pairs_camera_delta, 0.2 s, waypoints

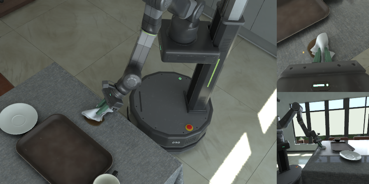R -176 83 1588, -67 63 38, -38 -74 55, 10. Camera 2075, 12 -62 -77

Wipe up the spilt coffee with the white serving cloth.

position x=+2 y=+39 z=-27 rotation rx=+0.1 ry=+0.4 rz=-0.4 grip=-4
